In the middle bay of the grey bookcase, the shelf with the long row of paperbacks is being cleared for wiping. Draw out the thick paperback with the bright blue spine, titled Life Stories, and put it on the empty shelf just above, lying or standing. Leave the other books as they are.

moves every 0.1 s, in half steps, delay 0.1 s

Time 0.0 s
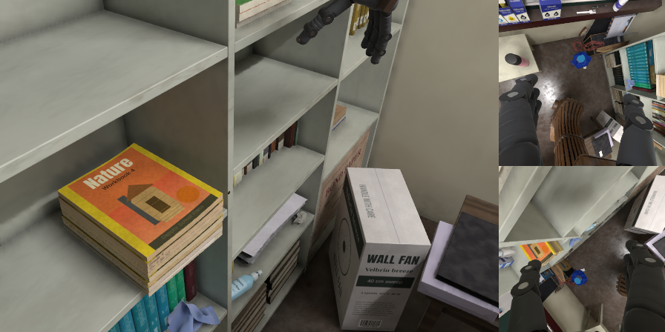C538 R540578438468593517591526532126t500425645i523574647m500574647r477574647e632549465 L594575213459591504444471577126t500576645i523426647m500426647r477426647e696545182

hold
R500504500e500504500 L500504500e500504500
R500516500e500518500 L500516500e500518500
R500534500e498538502 L500532500e498538498
R500546500e492562505 L500546500e491566491
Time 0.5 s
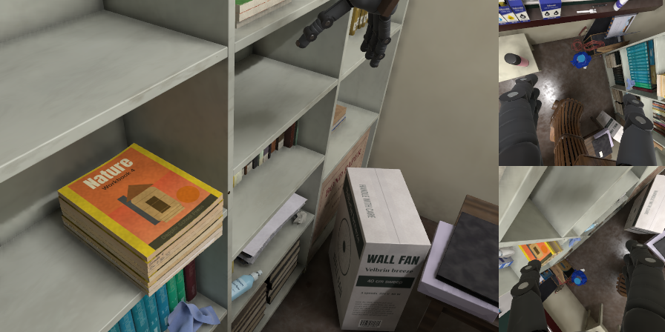C538 R540580438467593517591526532126t500425645i523574647m500574647r477574647e632551466 L594578213459591505444471577126t500576645i523426647m500426647r477426647e695547182

R500548500e490570505 L500550500e487576487
R500542500e496552502 L500542500e495554494
R502538500e500540500 L502538500e500540500
R504536502e502536500 L504536500e502536502
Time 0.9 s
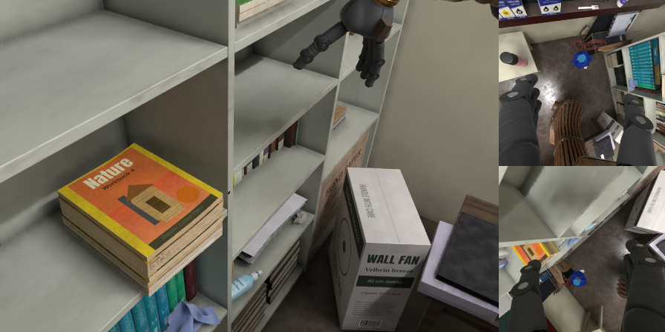C538 R540590438467593517591526532126t500425645i523574647m500574647r477574647e630564466 L594588213459591505444471577126t500576645i523426647m500426647r477426647e694560180

R502538502e502536500 L502538500e502536502
R500536500e506524497 L500536500e507522507
R500526500e511502493 L500524500e516496517
hold
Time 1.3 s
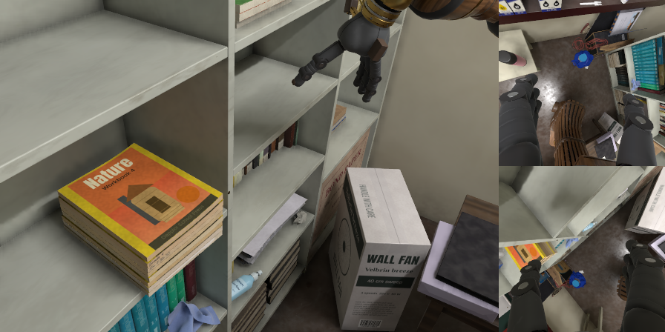C538 R540599438468593517591526532126t500425645i523574647m500574647r477574647e631571466 L594596213459591504444471577126t500576645i523426647m500426647r477426647e694567180

L502500500
hold
R498502498
hold
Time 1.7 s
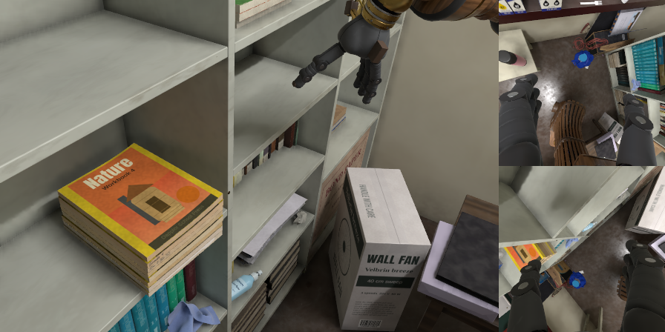C538 R540599438467593517591526532126t500425645i523574647m500574647r477574647e632571466 L594597213459591504444471577126t500576645i523426647m500426647r477426647e696566182

hold
R500502496498500500500
R493508491496500502500
R487516485492500503500
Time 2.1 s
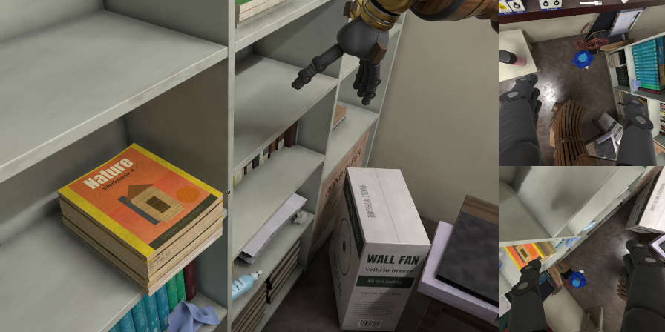C538 R540599437467593516591526532126t500425645i523574647m500574647r477574647e632570465 L594597213459591504444471577126t500576645i523426647m500426647r477426647e696566182

R482526476486502503500
R477534468482502504500
R474540460478502504500
R471544453475504507500
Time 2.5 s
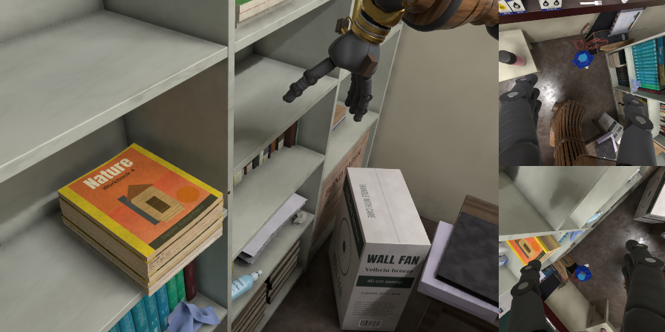C538 R535606431465593507591532528126t500425645i523574647m500574647r477574647e630572466 L594597213459591504444471577126t500576645i523426647m500426647r477426647e696566182

R469550447469506507500
R466554441464508505500
R468558437460510504500
R471558432456514502500
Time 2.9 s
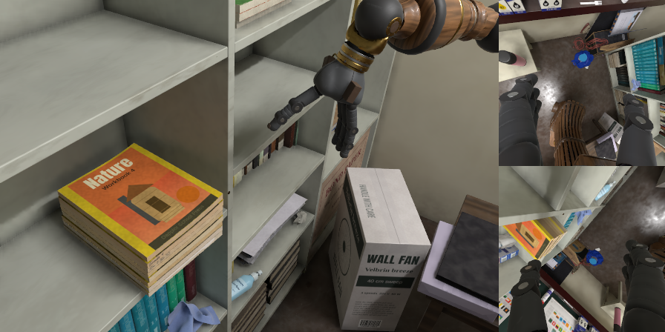C538 R528617419461591486590541514126t500425645i523574647m500574647r477574647e626578466 L594597213459591504444471577126t500576645i523426647m500426647r477426647e696566182

R471558428452516503500e484536504
R473556430452520501500e490530501
R475554432448522499500e492544501
R478552436445526497500e492550501
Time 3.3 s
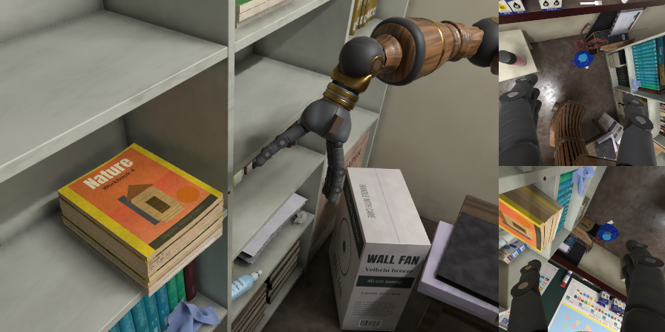C538 R522630403457581461590541486126t500425645i523574647m500574647r477574647e623586466 L594597213459591504444471577126t500576645i523426647m500426647r477426647e696566182

R480550444443528493500e498550500
R481546452443530491500e504550500
R482542462443534491500e506550499 Le498504498
R485542471445536489500
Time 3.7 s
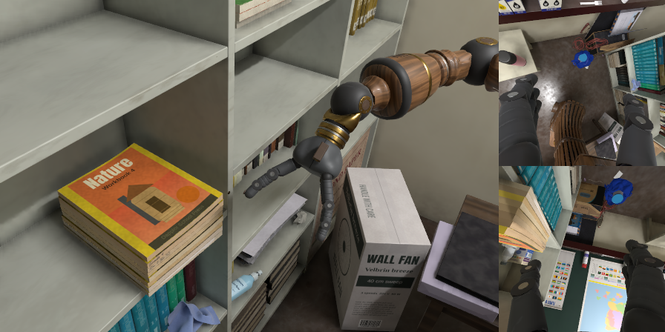C538 R518640391449562440585523452126t500425645i523574647m500574647r477574647e623597466 L594597213459591504444471577126t500576645i523426647m500426647r477426647e696565183

R488540483446538487500
R489540493446538487500
R490540503451538489500
R493540513453538489500
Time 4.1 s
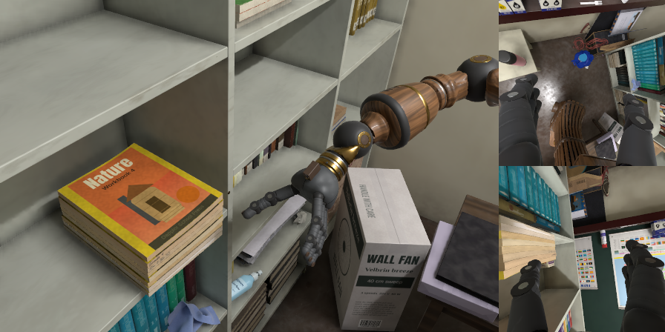C538 R515649388436542435568491427126t500425645i523574647m500574647r477574647e626606466 L594597213459591505444471577126t500576645i523426647m500426647r477426647e696566182

R498540520455538488500
R501540528459538488500
R503538532463536490500
R505536534467532491500
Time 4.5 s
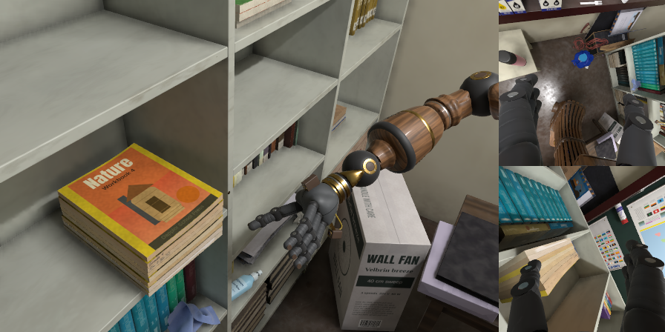C538 R514657393422528444543459419126t500425645i523574647m500574647r477574647e631615466 L594597213459591504444471577126t500576645i523426647m500426647r477426647e696566182

R507534535471530491500
R509530533475526492500
R511526529479522494500
R511522527483520496500
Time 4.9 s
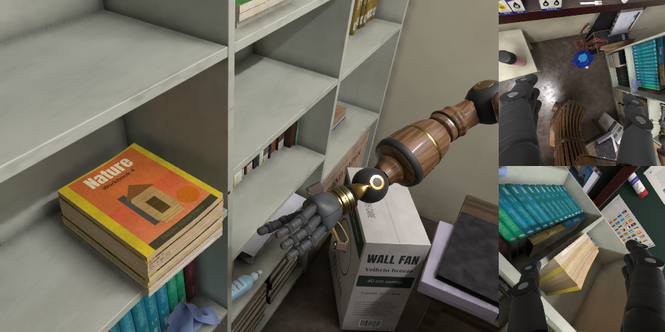C538 R515664401412522457523440423126t500425645i523574647m500574647r477574647e636620465 L594597213459591504444471577126t500576645i523426647m500426647r477426647e696566182

R508516521488516497500
R505512514492510497500
R503506508496506498500
hold
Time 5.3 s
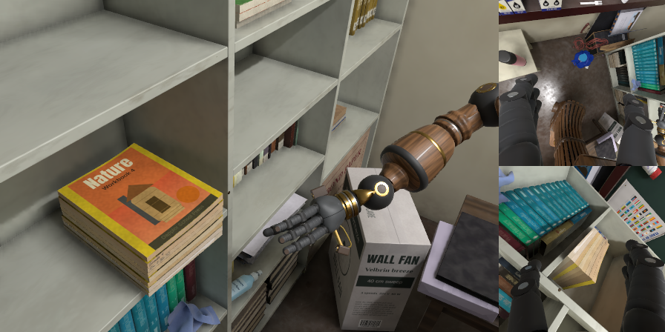C538 R517668405409521464514433427126t500425645i523574647m500574647r477574647e638622465 L594597213459591504444471577126t500576645i523426647m500426647r477426647e696566182

hold
R500502504
R496510520498506496500
R494520539495514494500
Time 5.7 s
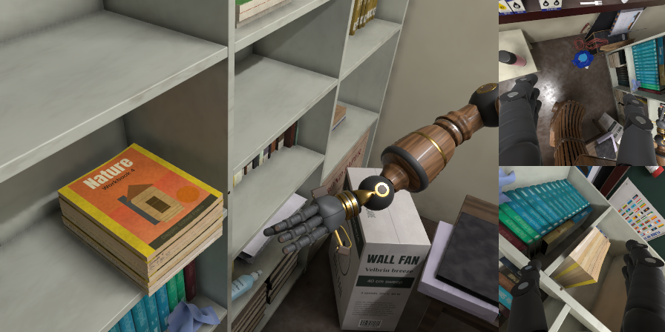C538 R517668406409521465513433427126t500425645i523574647m500574647r477574647e638622465 L594597213459591504444471577126t500576645i523426647m500426647r477426647e696566182

R491528557493522493500
R493532571491528493500
R493532577489532495500
R497528577490534499500
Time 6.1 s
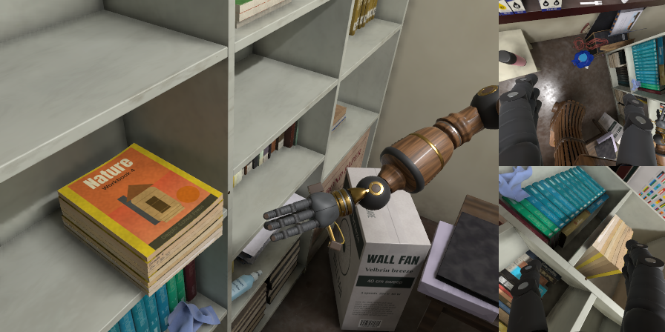C538 R515675419405524480496429430126t500425645i523574647m500574647r477574647e640623465 L594597213459591504444471577126t500576645i523426647m500426647r477426647e696566182

R499522572492536501500
R501518570494536501500
R499516568492536501500
R494514567492536501500
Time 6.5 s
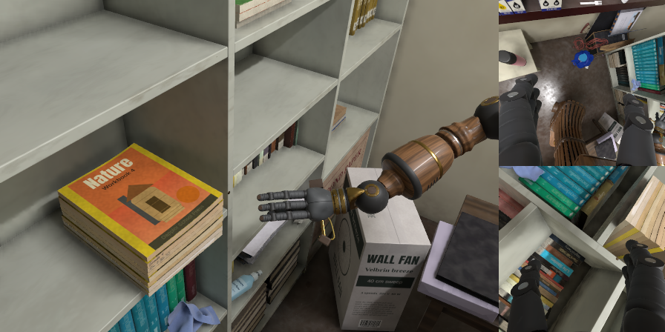C538 R514680436403524504479424438126t500425645i523574647m500574647r477574647e643629463 L594597213459591504444471577126t500576645i523426647m500426647r477426647e696566182

R486508566492536501500
R480504562492536499500
R467498555488530497500
R454492547486524497500
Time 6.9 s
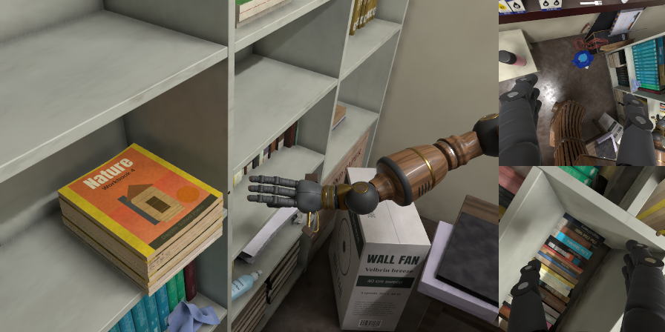C538 R511682450407525528464421451126t500425645i523574647m500574647r477574647e643638458 L594597213459591504444471577126t500576645i523426647m500426647r477426647e696566182

R455486533488516497500
R466484519490508499500
R483488508
R498496504
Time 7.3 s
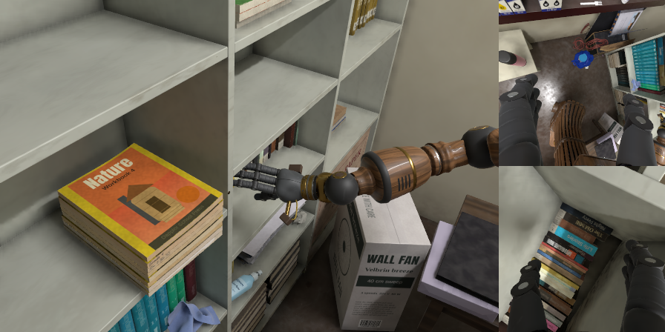C538 R502679457411529534458417462126t500425645i523574647m500574647r477574647e636643454 L593597212459591504444471577126t500576645i523426647m500426647r477426647e696566182

hold
R502498498
R495498494
R493500495
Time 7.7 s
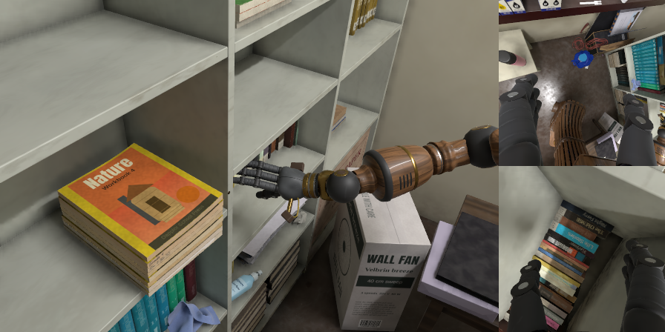C538 R503679458411529535458417462126t500425645i523574647m500574647r477574647e637643455 L594596213459591505444471577126t500576645i523426647m500426647r477426647e695568181

hold
R502498502
R502498504
hold
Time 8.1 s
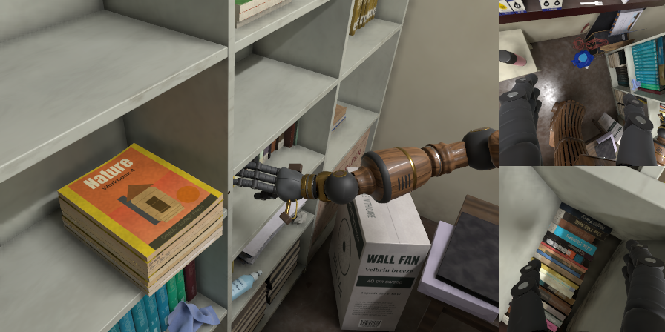C538 R502679457411529534459417462126t500425645i523574647m500574647r477574647e636644454 L594597213459591504443471577126t500576645i523426647m500426647r477426647e696567181

R502500502
hold
hold
Rt500492496i500498499m500498499r500499499
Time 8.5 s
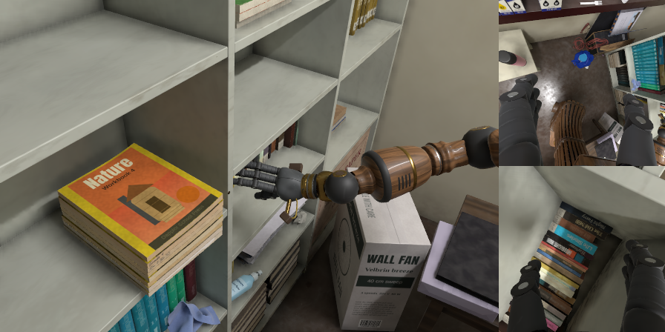C538 R502679457411529535458417462126t500425645i523574647m500574647r477574647e636643454 L594597213459591504444471577126t500576645i523426647m500426647r477426647e696565182

Rt500485491r500492502
Rt500482488i500498499m500498499r500480505
Ri500496500m500496500r500480504
Rr500480504
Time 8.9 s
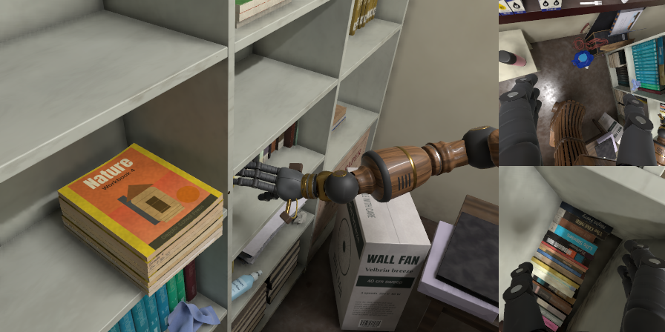C538 R502679457411529535458417462126t500412637i523571646m500571646r477562650e636643454 L594597213459591505444471577126t500576645i523426647m500426647r477426647e696565182

Rt500496497r500480502
R500500500r500480501
Rr500480500
Rr500483499 L500500500
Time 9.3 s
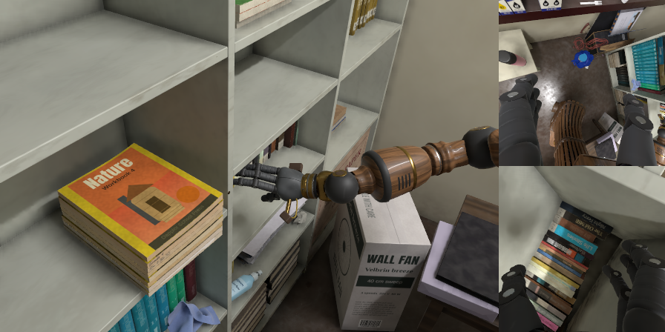C538 R502679457411529534458417462126t500406633i523568646m500568646r477539652e636643454 L594597213459591505444471577126t500576645i523426647m500426647r477426647e695566182

Rr500487498
Rr500491497
Rr500494497
R498498500r500495497
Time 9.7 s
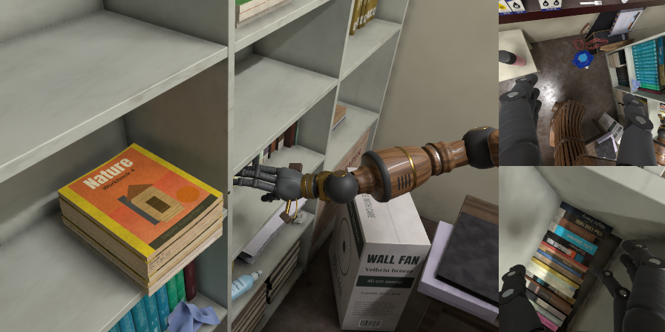C538 R502679457411529534458417462126t500406633i523568646m500568646r477523650e636644454 L594597213459591504444471577126t500576645i523426647m500426647r477426647e695566182

R484498506r500496497
R465496513r500497498
R448494521498500502500
R436492526 L502500500
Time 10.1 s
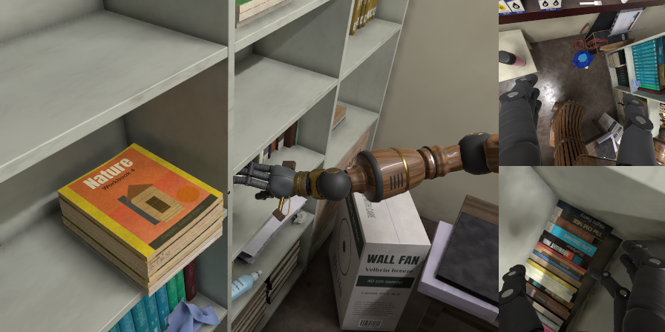C538 R497678459411529535459417462126t500406633i523568646m500568646r477518647e634646452 L593597213459591505444471577126t500576645i523426647m500426647r477426647e695566182

R427490533500502504500 L506498499
R420490542500502504500t500499500 L502498500
R424496546 L496500502
R434500545 L496500502
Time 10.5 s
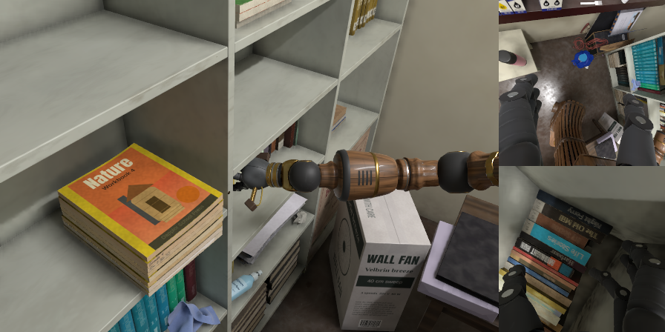C538 R480677467410527535460416463126t500405633i523568646m500568646r477518647e620653442 L594597212459591505444471577126t500576645i523426647m500426647r477426647e696567182

R447502535
R458502524 L500498498
R473506513
R488512505 L500500500
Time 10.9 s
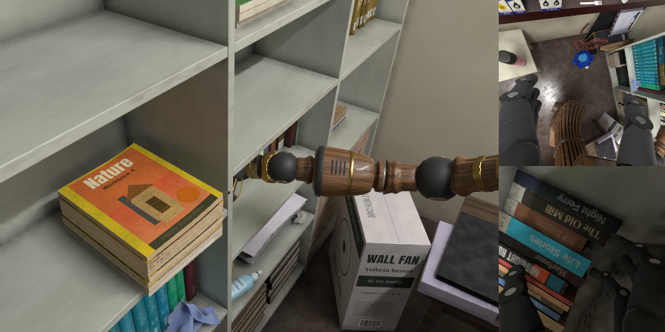C538 R469677474410527535460416463126t500405633i523568646m500568646r477518647e606652434 L594597213459591504444471577126t500576645i523426647m500426647r477426647e696565183

R498518502
R504518502
R508512497500502502500r500497500
R509510493502502504500r500493499 L500500500
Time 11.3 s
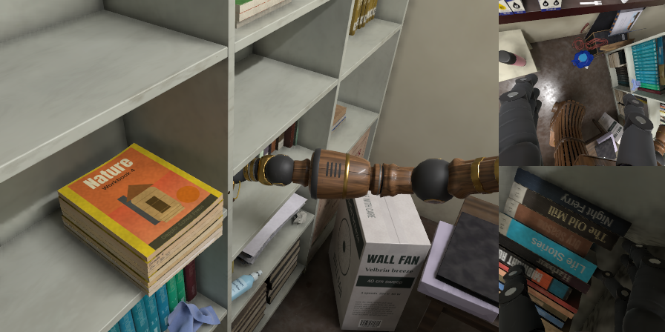C538 R469680474410526535461416463126t500405633i523568646m500568646r477522648e603652432 L594597213459591505444471577126t500576645i523426647m500426647r477426647e696566182

R515510490505502506500r500487497
R521510488509502507500r500483495
R523510488515502509500r500482494
R521512488521504506500
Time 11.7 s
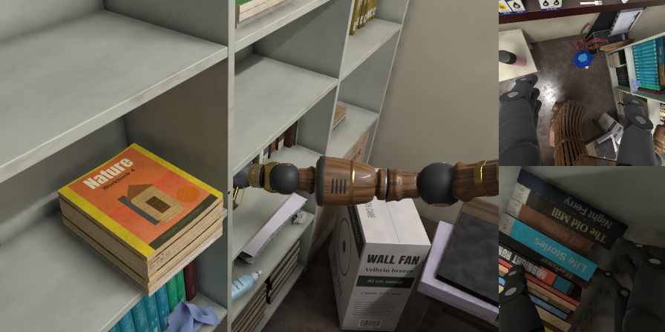C538 R472680472409519537465416458126t500405633i523568646m500568646r477522648e607654432 L594597213459591505444471577126t500576645i523426647m500426647r477426647e695566182

R517514492524502504500r500482494
R514516497528502501500r500483494
R510516499532502497500r500483494 L498498502
R510516501536502495500
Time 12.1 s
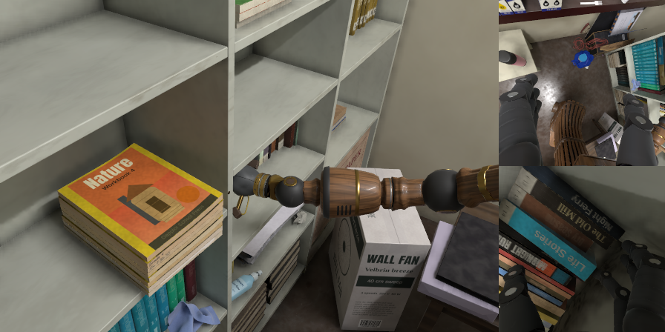C538 R475681470409509542466425442126t500405633i523568646m500568646r477519647e610658430 L594597213459591504444471577126t500576645i523426647m500426647r477426647e696566182

R510516503536502495500
R510516503534504495500r500484494
R510516503533504493500r500485494
R510516501535504493500r500486494
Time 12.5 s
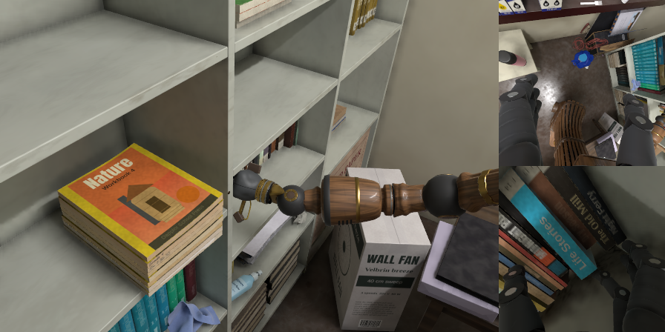C538 R477681470410500545463444426126t500405633i523568646m500568646r477517647e610659428 L594597212459591505444471577126t500576645i523426647m500426647r477426647e696566182

R510516501535506493500r500488494
R510514503533508493500r500489495
R509514505531506493500r500491496
R508514503527506493500r500493497
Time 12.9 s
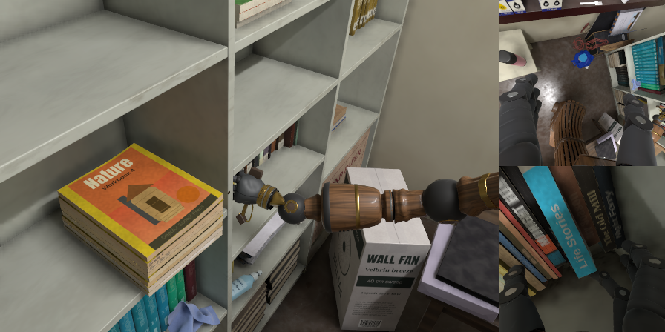C538 R479681470412491547458467416126t500405633i523568646m500568646r477515645e610661426 L594597212459591505444471577126t500576645i523426647m500426647r477426647e696566182

R506514503522506494500r500495499
Rr500497500
Rr500499501
R502512502r500500501
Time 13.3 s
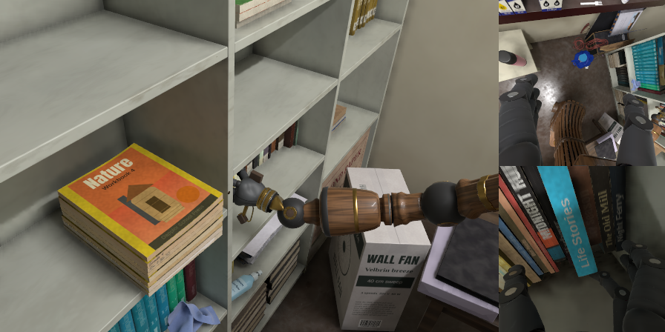C538 R479681470413487548455479413126t500405633i523568646m500568646r477516646e609661424 L594597212459591505444471577126t500576645i523426647m500426647r477426647e696566182

R506512503r500501501
R502510502r500500499
R498510500r500497497 L496500500
R496510498t500518510i500491501m500491501r500501498
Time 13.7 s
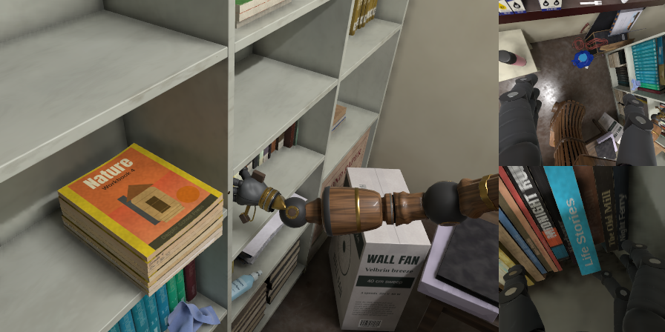C538 R480681471414487549454479413126t500405633i523568646m500568646r477521648e610661425 L594596213459591505444471577126t500576645i523426647m500426647r477426647e696566182

R498510498t500523513i500481504m500481504r500502499
Rt500528514i500481503m500481503
Rt500531511i500481502m500481502r500501500
R502510502t500535508i500481500m500481500r500495500
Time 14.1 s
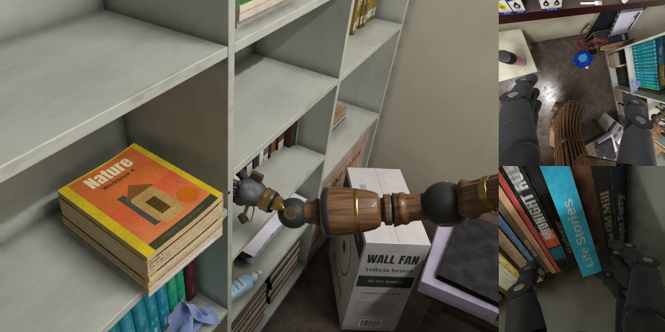C538 R479681471414487549455479414107t500426645i523551649m500551649r477522646e609661424 L594597213459591504444471577126t500576645i523426647m500426647r477426647e696566182

Rt500536505i500481499m500481499r500491500
Rt500537500i500481498m500481498r500490500
Rt500538496i500481497m500481497r500489500
Rt500537491i500482496m500482496r500490499
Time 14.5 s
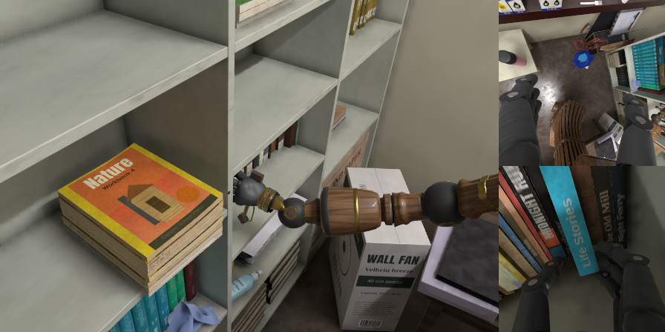C538 R480681471414487549455479413047t500465651i523529648m500530648r477518648e609661424 L594597213459591505444471577126t500576645i523426647m500426647r477426647e696566182

Rt500535486i500483495m500482495r500491497
Rt500533483i500484495m500482495r500496497
Rt500533482i500483494r500501498
Rt500532482r500504498
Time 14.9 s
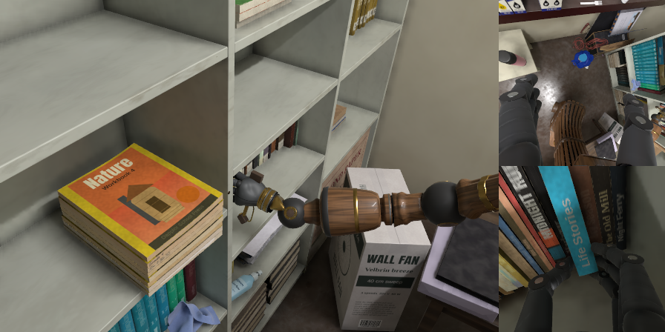C538 R479681471413487548455479413026t500483647i523522647m500527648r477517648e609661424 L594597213459591505444471577126t500576645i523426647m500426647r477426647e696566182

R502508502t500532481r500505498
R506498501t500532481r500504498
R508490499497502494500
R510486497497502490500t500531480r500496502
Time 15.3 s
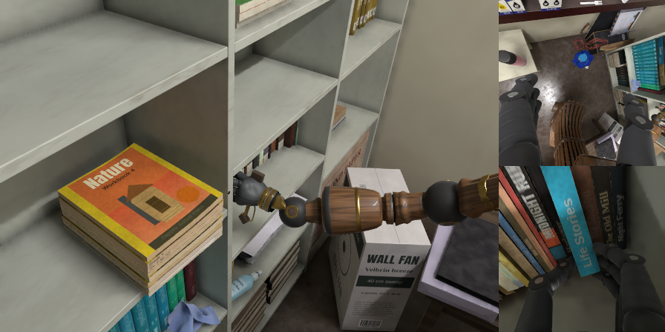C538 R480681471413489548455479413026t500485646i523524647m500529648r477521645e610662425 L594597213459591505444471577126t500576645i523426647m500426647r477426647e696566182

R513486493495500488500r500492502
R519488490493500487500t500530481
R521490488492502485500i500479494m500477494r500491501
R525492484490502483500i500478493r500491499
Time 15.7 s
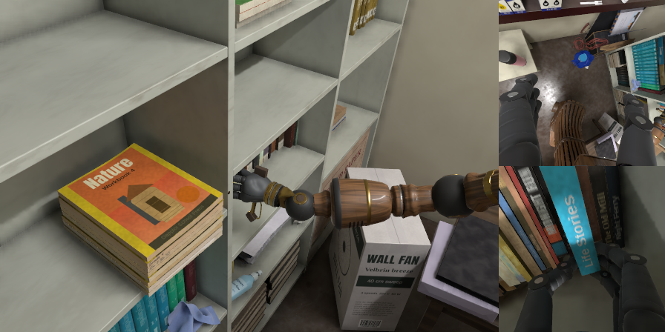C538 R483679469413500548453479415026t500487645i523526647m500530649r477518648e617661431 L594597213459591504444471577126t500576645i523426647m500426647r477426647e696566182

R528492481490500481500t500528483r500492498
R529494483492500483500
R523498486492500485500r500503498
R517500490495500488500r500508498
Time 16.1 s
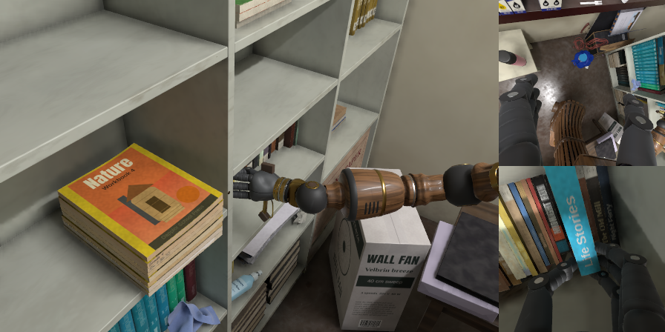C538 R489678465413514548450479416026t500487645i523526647m500530649r477515648e624659437 L594597213459591504444471577126t500576645i523426647m500426647r477426647e696566182

R511502493497502492500
R506500495r500508498
Rr500506500
Rr500502501
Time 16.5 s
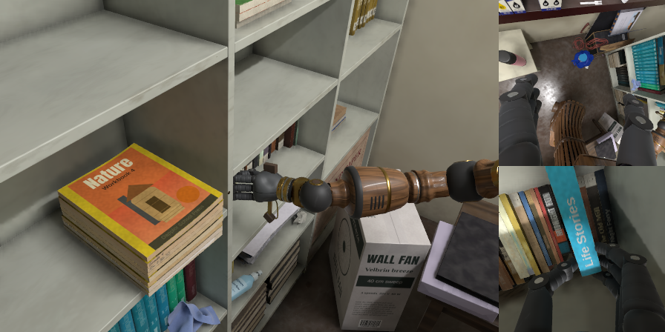C538 R491679464414519548449480417026t500488644i523526648m500531649r477522645e626657439 L594597213459591504444471577126t500576645i523426647m500426647r477426647e696566182

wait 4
R502496502
hold
hold
hold
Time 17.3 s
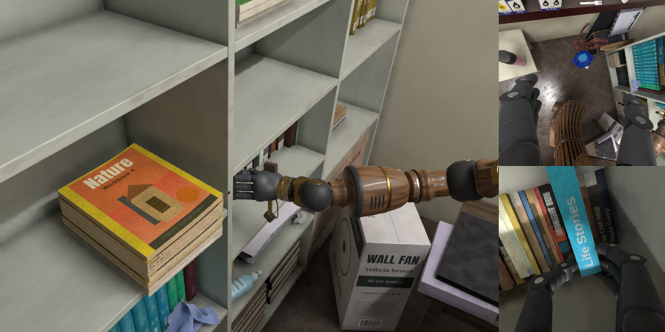C538 R491679464414519548449479417026t500488644i523526648m500531649r477524646e626657440 L594597213459591504444471577126t500576645i523426647m500426647r477426647e696566182

R502500500t500515493i500488497m500488498r500497500
Rt500501500i500499500m500499500r500500501
Rt500498500i500501500m500501500r500502500
Rt500497500i500502500m500502500r500504500
Rt500497500i500503500m500503500r500505500
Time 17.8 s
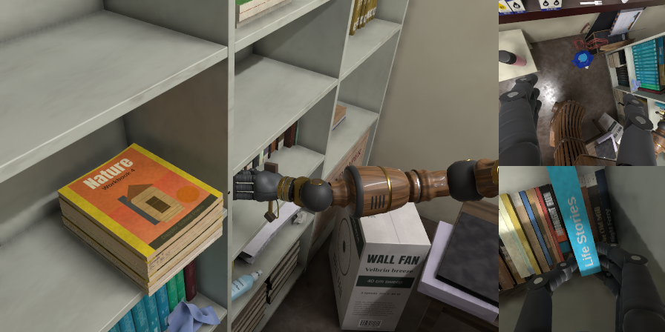C538 R491679464414519548449480417030t500485645i523528648m500533649r477524647e626657440 L594597213459591504444471577126t500576645i523426647m500426647r477426647e696566182

Rt500488500i500507499m500506499r500509500
Rt500476500i500512499m500510499r500514500
Rt500477499i500508499m500505498r500510500
Rt500486499i500502499m500500498r500504499
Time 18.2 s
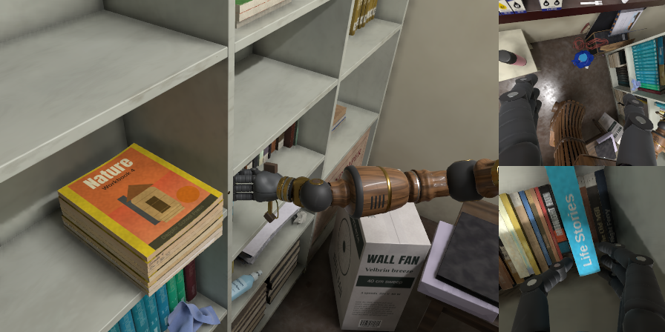C538 R491679464414519548449480417050t500472645i523536647m500540648r477534647e626657440 L594597213459591504443471577126t500576645i523426647m500426647r477426647e696566182

Rt500495500i500497500m500495499r500499500
R498500502500500498500i500497500r500498500
R490498501501500492500i500498500m500497500
R482502502505498485500
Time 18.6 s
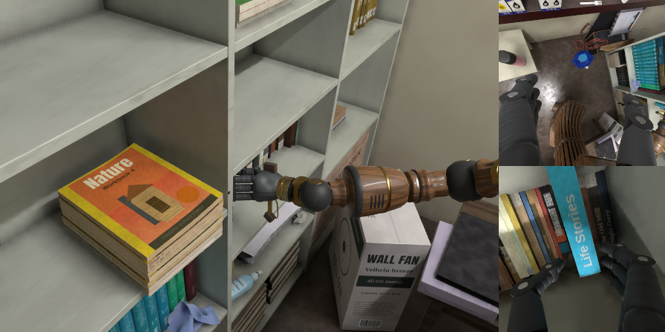C538 R490679464415520548448481417056t500463645i523536647m500536647r477536647e625657440 L594597213459591504444471577126t500576645i523426647m500426647r477426647e696565182

R474510503506498479500
R471518507506498477500 L502500498
R471524513506498479500
R475524514504500482500
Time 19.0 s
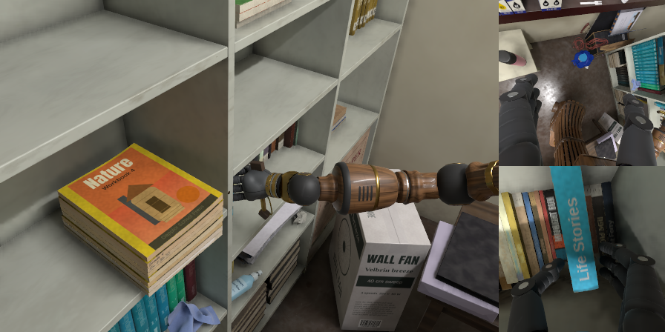C538 R485682465418531548447492415055t500463645i523535647m500536647r477535647e619657437 L594597213459591505444471577126t500576645i523426647m500426647r477426647e696566182

R479520512504500483500
R487514507503498490500 L500500500
hold
R500500500500500498500 L500498500
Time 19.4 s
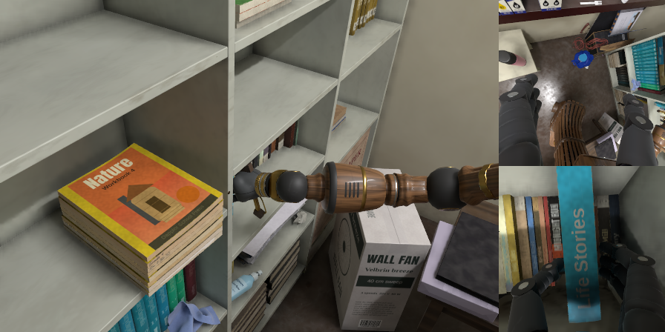C538 R481686468421537549448500415055t500463645i523535647m500536647r477535647e612657432 L594597213459591504444471577126t500576645i523426647m500426647r477426647e695567182

hold
hold
Rt500519500i500488501m500488501r500488501
Rt500524497i500482496m500482496r500482496
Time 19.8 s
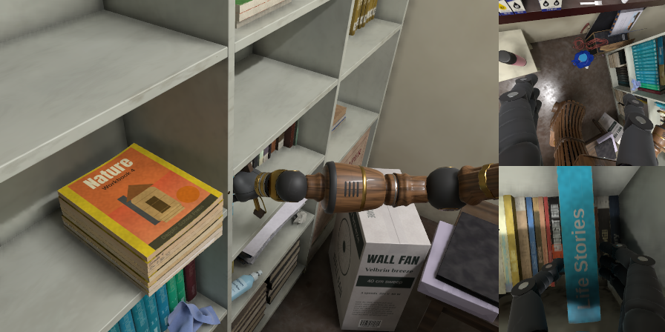C538 R481686468421538549448500415055t500463645i523535647m500535647r477535647e612657432 L594597213459591504444471577126t500576645i523426647m500426647r477426647e696566182

Rt500526495i500482496m500482496r500482496
Rt500526492i500482495m500482495r500482495
Rt500527489i500483494m500483494r500483494
Rt500527488
hold
